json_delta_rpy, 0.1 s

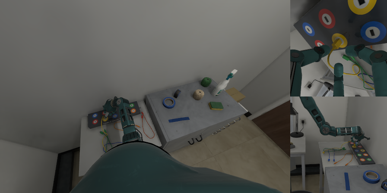R 560 192 109, -4 50 -86, -81 -52 -27, 33, tips 0 -26 152, 20 11 152, -22 13 152. Base. Camera 103 -17 860, 59 -14 -79, -23 -97 0

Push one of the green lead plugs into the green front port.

{"arm": {"position": {"x": -4.6, "y": -5.2, "z": 2.7}, "rotation": {"roll": -1.2, "pitch": -2.5, "yaw": 3.0}, "grip": 0.23, "index": {"index_x": 1.0, "index_y": 0.4, "index_z": 0.1}}}
